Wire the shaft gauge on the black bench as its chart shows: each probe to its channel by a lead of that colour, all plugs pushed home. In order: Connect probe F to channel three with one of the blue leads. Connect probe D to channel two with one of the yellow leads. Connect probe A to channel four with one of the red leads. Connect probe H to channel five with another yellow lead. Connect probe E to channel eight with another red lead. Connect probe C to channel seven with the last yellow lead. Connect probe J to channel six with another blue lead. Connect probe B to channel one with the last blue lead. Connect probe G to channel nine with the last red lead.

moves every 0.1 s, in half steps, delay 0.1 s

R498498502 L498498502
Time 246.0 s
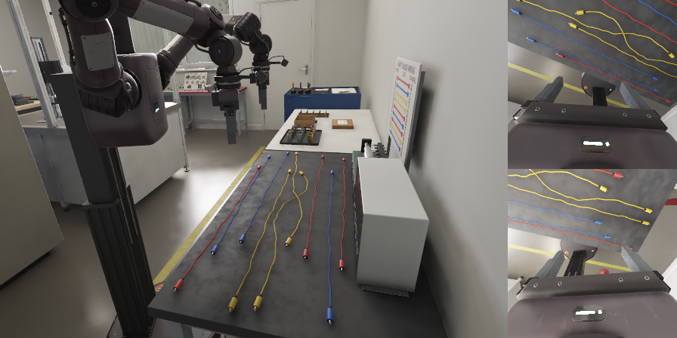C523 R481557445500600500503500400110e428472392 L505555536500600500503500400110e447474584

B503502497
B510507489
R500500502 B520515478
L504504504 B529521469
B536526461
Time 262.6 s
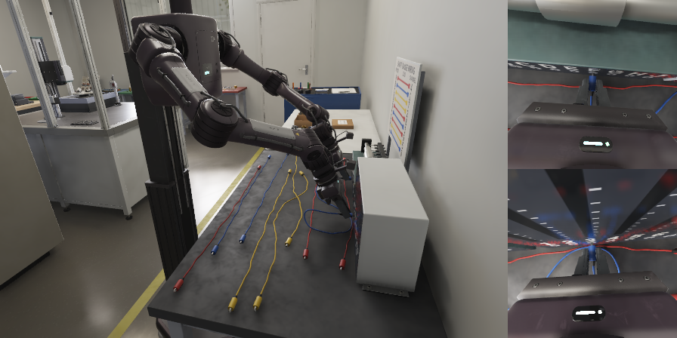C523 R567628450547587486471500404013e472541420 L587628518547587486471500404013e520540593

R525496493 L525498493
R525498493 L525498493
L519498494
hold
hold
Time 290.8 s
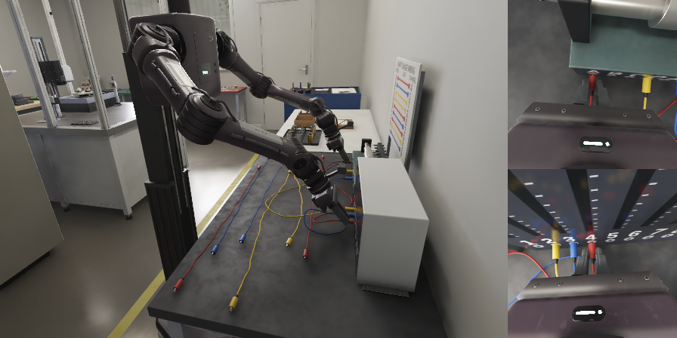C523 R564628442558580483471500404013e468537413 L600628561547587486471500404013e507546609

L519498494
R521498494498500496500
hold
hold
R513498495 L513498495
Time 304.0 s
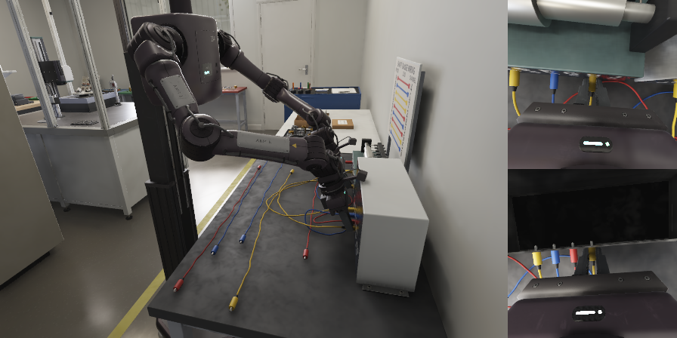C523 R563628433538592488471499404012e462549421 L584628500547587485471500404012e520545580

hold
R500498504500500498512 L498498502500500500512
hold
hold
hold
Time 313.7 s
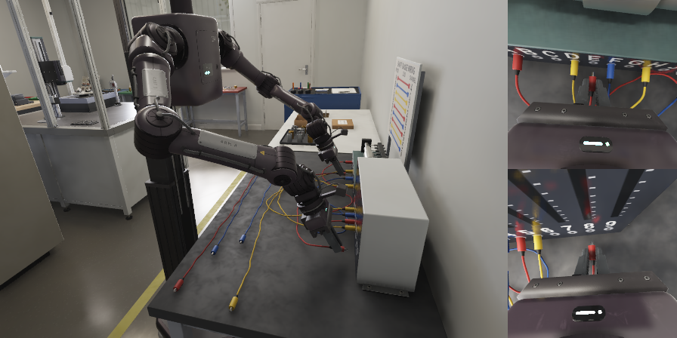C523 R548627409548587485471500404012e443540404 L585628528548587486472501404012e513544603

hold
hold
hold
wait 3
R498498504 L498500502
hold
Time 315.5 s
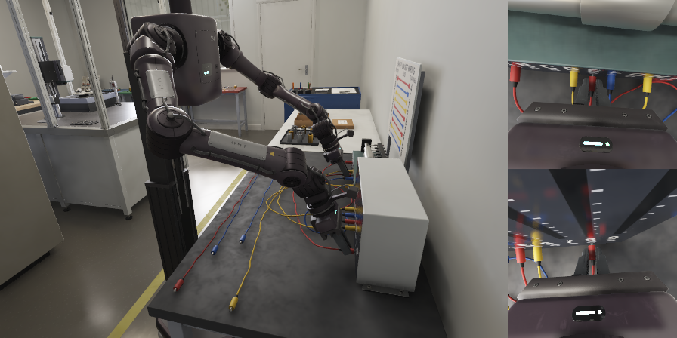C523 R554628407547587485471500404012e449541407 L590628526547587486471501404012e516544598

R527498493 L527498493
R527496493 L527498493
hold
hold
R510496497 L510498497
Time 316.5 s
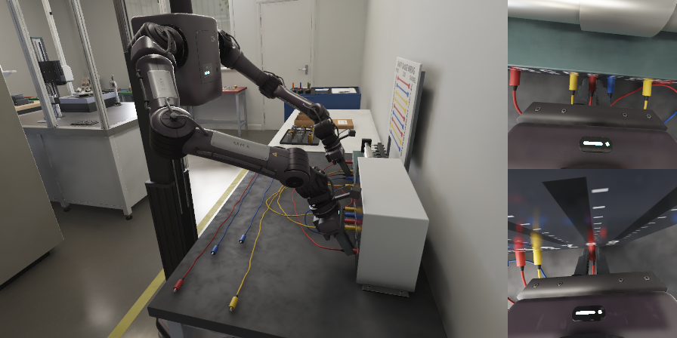C523 R555628407547587485471500404012e450542407 L591628526547587486472501404012e516544597

R498496500500500498512 L498498502498500498512
hold
hold
hold
hold
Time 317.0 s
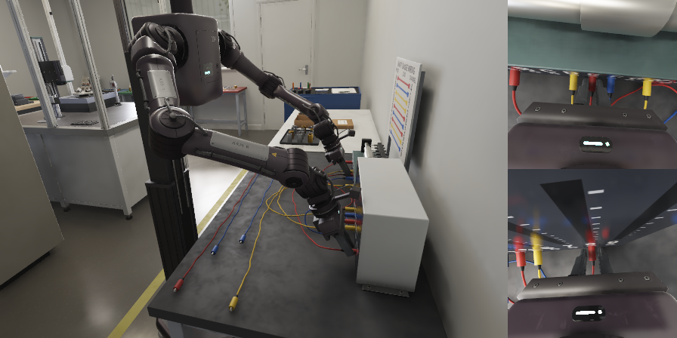C523 R555628407548587485471500404024e450542407 L591628526548587486471500404021e516544598

L498498502
hold
hold
R494492503 L494490501
R487482507 L487480505
R477468506500506500500 L477468510500494500500
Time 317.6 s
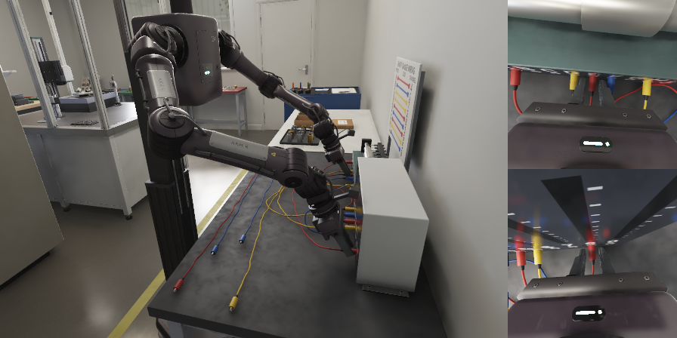C523 R555627407548587485471500404024e449541406 L591627526548587486472500404024e515544599

R467460505500514500500 L468462513500486500500
R460466498500522500500 L464466514500478500500e495500510
R453478489500530500500 L462478518500470500500
R446490482500534500500 L459488522500466500500
R440498478500534500500e473492491 L455498527500464500500
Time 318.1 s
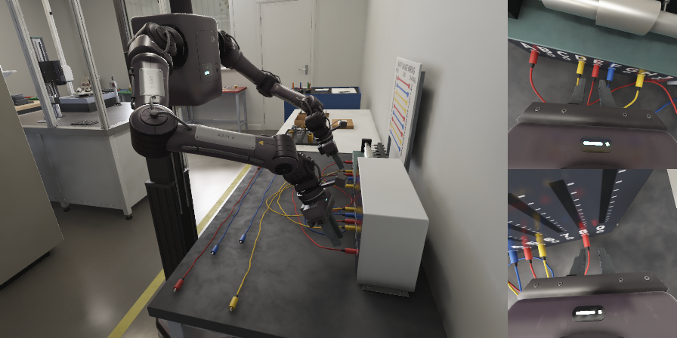C523 R546619406545587478455500411024e441539403 L583619529550586494488500401024e513544604

R432498473500534500500 L450500531500464500500
R427498470500534500500 L446498533500466500500
R427500470500534500500 L444498532500466500500
R427500470500534500500 L444500532502466500500
R427500470500534500500 L446500533502466500500
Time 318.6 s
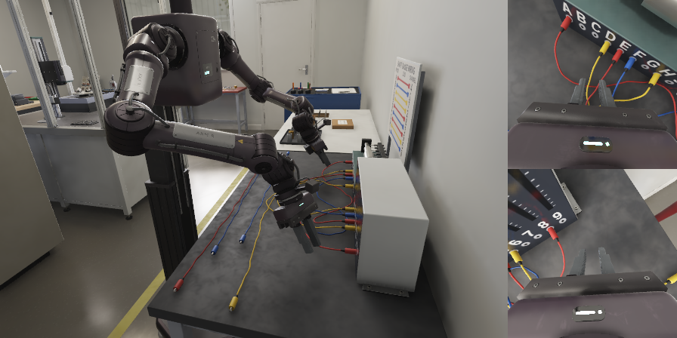C523 R527619399535587465429501430024e430536400 L569619538549586510522499402024e504550606

R427504470500534502500 L446500533500464500500
R427506472498534502500 L446500533500464500500
R428508472498534500500 L446500533500466500500
R427510472500536500500e482488496 L446500533500466500500
R427512470500536500500 L446502535500466500500e442528482
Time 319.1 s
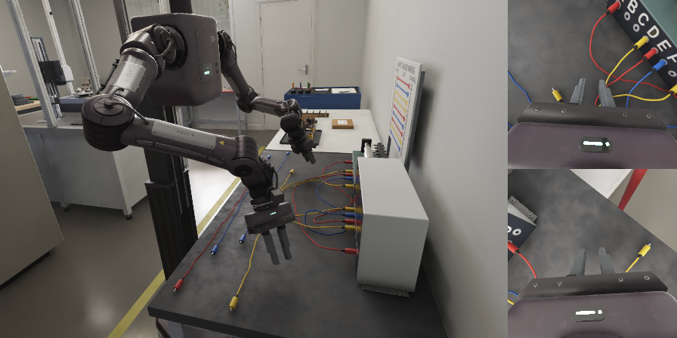C523 R507621390522586455410500457024e421532398 L554619546543587526553500415024e487561604

R429512470500534500500 L446504535502466500500e445522484
R428512472500534500500 L446506533502466500500
R434510475500534500500 L451514529500464500500
R442510478500534502500 L457520526500464500500
R454512483500534502500e492528515 L465522523500466500500
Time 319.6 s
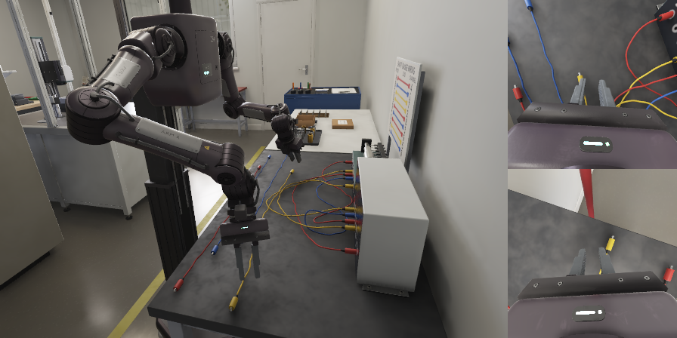C523 R487624382506587450401501490024e416528397 L539621555531587539578500437024e472566602

R467510488500534500500e492542523 L476522518500466500500e490502497
R479510494500534500500e492564537 L485522510500468500500e499502494
R488508499500530500500e495576550 L489520507500470500500e501504488
R492506501500522502500e500558540 L494512503500478500500
R496502502498512502500e505534525 L498506502500488500500
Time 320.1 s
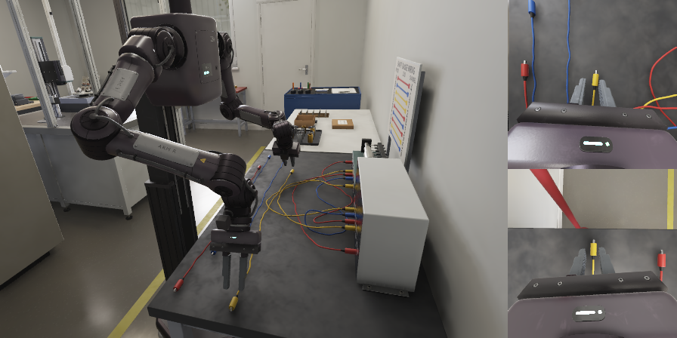C523 R480627378490587452402500521024e413541405 L533627558517587547594500466024e469567601

R500498502498506500500 L500502502
R498498502
hold
hold
R500508500 L506510505500508500500
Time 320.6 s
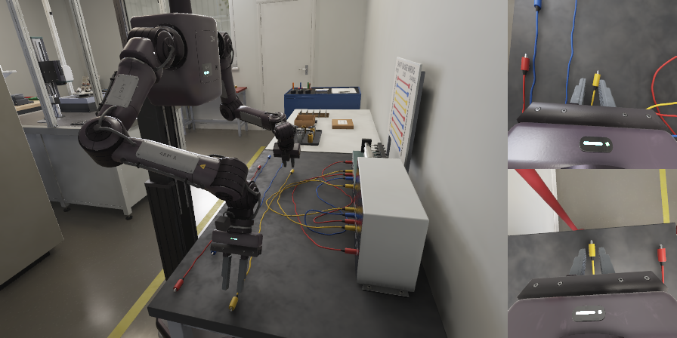C523 R479628378486587452404500528024e414545408 L533628558515587548596500471024e470568599

R500520498e503508506 L512522505500516500500
R500528496500502500500e501512510 L513530507500516500500
R499530494e501512510 L511534509500512500500
R498522496e499508506 L507526509
R496514500e497506506 L501516506498502500500
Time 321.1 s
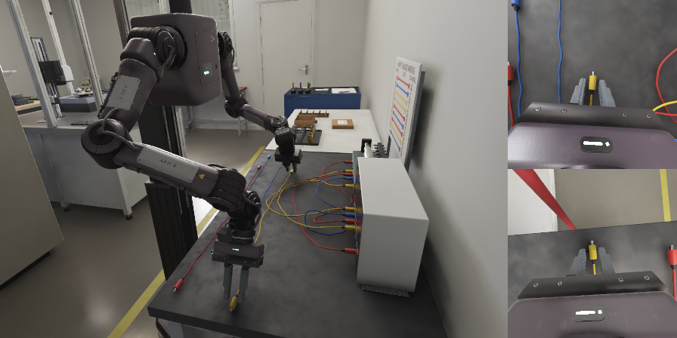C523 R479635376485587452404500529024e414547410 L536635560520586546592500460024e475565603

R496506502 L500506504
hold
hold
R500498502498500500476 L500500502500500500476
hold
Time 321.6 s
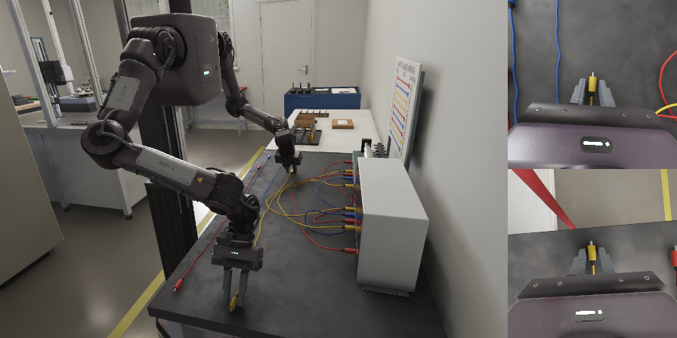C523 R479636376486587452404500528024e413547410 L537636560520587546592500460024e476565604

hold
L498498502
hold
hold
hold
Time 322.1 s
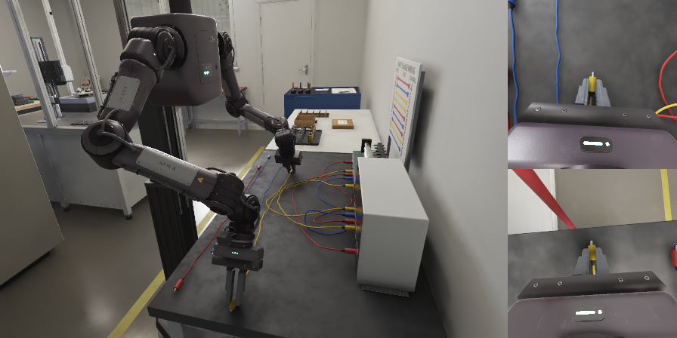C523 R479636376486586452404500528012e413547410 L537636560520587546592500460012e476565604

hold
R500484502e495506508 L498486502
R500468504500496500500e486512517 L500472502500504500500
R505452509500488500500e478512520 L504454500500512500500
R513442513500478500500e476512520 L508442499500522500500
R528446521500470500500e485506512 L518448498500528498500
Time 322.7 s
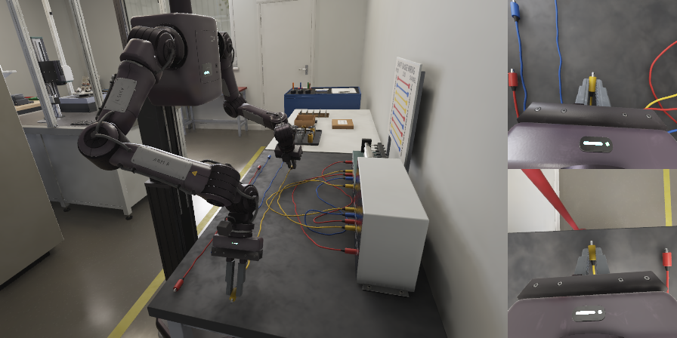C523 R480629377489587451402500522012e410549413 L537629560523587544589500454012e473565604

R543458529500466500500 L531462495500530498500
R559476536500464500500 L543476490500532500500
R568490543500464500500 L547490489500534502500
R569494548500464500500 L550496487500534500500
R569496548500464500500 L550498487500532500500
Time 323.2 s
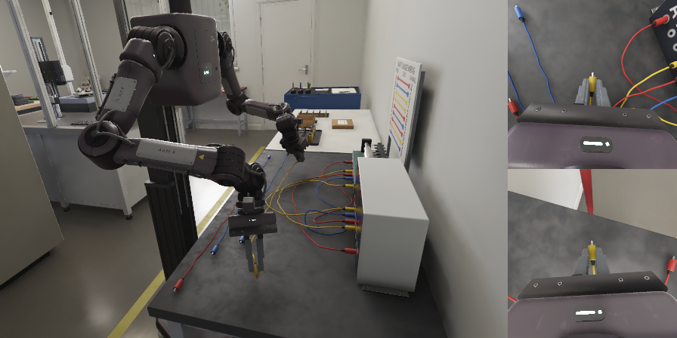C523 R495621387505587450401500488012e410548412 L548621557536587535570500429012e477563607

R569498549500464498500 L549498489498532500500
R569498548500464498500 L547500489498534500500
R571496548500464498500 L550498487500534500500
R571498548500464500500 L550498487500532500500
R569498549502464500500e549500495 L550498487498532500500
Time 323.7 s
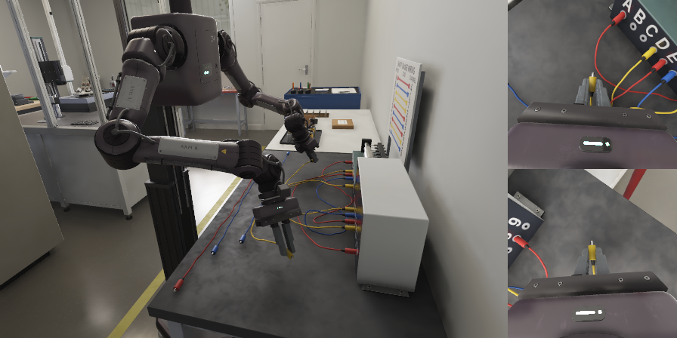C523 R515621400522586455411500455012e421547409 L562621553545586522544500410012e491555611

R569496548502464498500 L550498487498534500500
R569496548500464498500 L550498487498534500500
R569498548500464498500 L548498487498532500500
R562498543500466500500 L543496490500532498500
R554498538500466500500 L537496490500534498500
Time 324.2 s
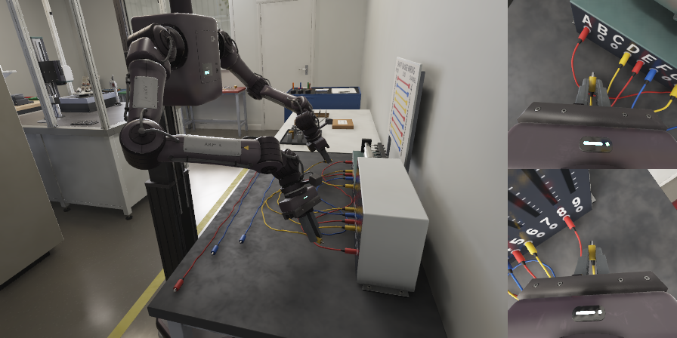C523 R535621413536587466431500427012e433548409 L577621549549587507514500401012e501547614

R547502529500464498500 L533502491500534500500
R538506520500464498500 L529508491500532500500
R533516510502464500500 L527516491498532500500
R528522501502466500500 L527520493498532500500e519490492
R523522496500474498500 L523520494500524498500
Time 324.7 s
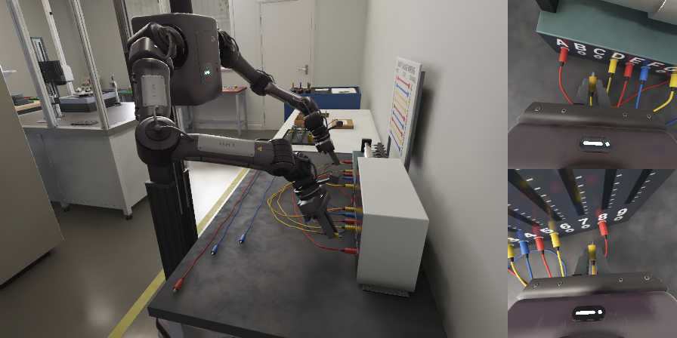C523 R548624418546587480460500408012e441547409 L586624547549587490481500402012e506543614

R517518496500482500500 L517518496500516498500
R508512497 L506514497500508500500
R504506498500498500500 L504506498
hold
hold
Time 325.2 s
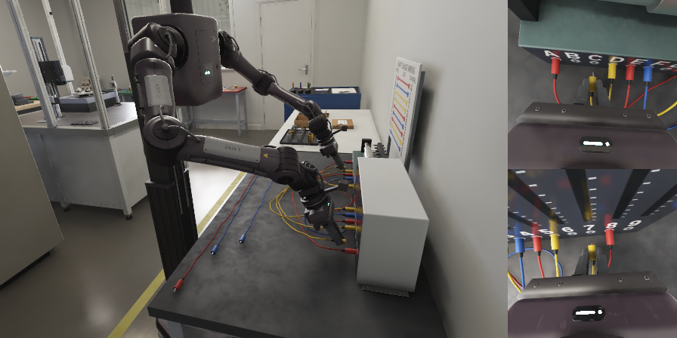C523 R552628417548587486471500404012e444547410 L590628545548586485471500404012e508542612

L498498500500500500500
hold
hold
L498498502
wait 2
R504498498 L506498499
R510500497 L513498495
R515500495 L517496494
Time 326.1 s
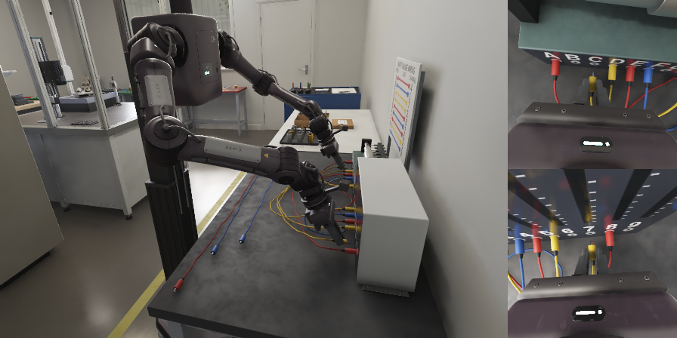C523 R552628417548587486471500404012e445547410 L591628545548586485471500404012e509543611

R517498496 L517498494
R519496496 L517498494
R517498494e525496507 L519498496
R519498494 L521496494
R525498493 L525496493
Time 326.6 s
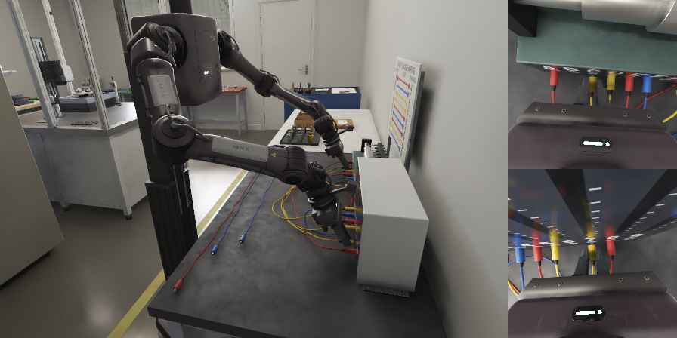C523 R556628416547587486471500404012e449547411 L595628544547587486471500404012e511543607

R525498493 L525498493
R525498493 L525498493
hold
hold
R510498497 L510498497
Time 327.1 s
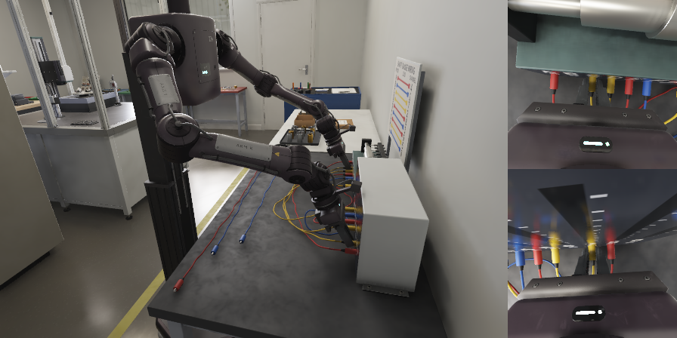C523 R558628415546588486471500404012e453547413 L597628543547587486471500404012e513543604

R502498498 L504498498
R498498500 L500498500
R496498502 L496498502
hold
hold
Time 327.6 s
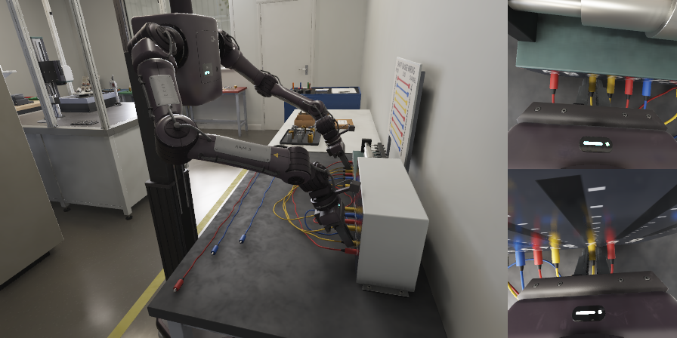C523 R558628415547587486471500404012e451547412 L597628543548587486471500404012e512543606

R496498500500500498512 L498498502500500500512
hold
hold
hold
R498498502 L496498500
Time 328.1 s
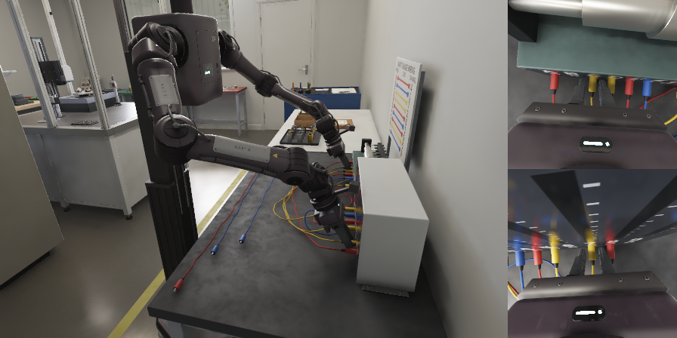C523 R558628415548587486471501404024e450547412 L597628543548587486471500404024e511543606

R498498502
hold
hold
R494490501 L494490503
R487480505 L487480505
R477468508500506500500 L477468510500494498500
